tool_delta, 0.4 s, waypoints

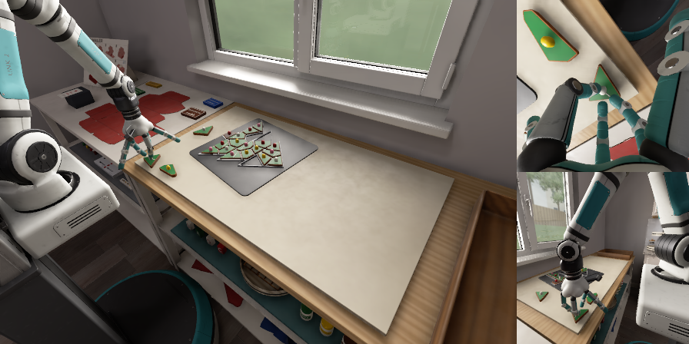R -461 559 831, 5 100 -6, -68 8 73, 22, tips 0 -18 146, 112 -36 130, 11 15 147, -12 15 147, -113 -37 129. Base. Camera 613, -5 63 77, 100 7 0

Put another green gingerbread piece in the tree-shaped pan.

R500501516500499500490t500506500i501500499m497495500r504496500l500500501 B500500500
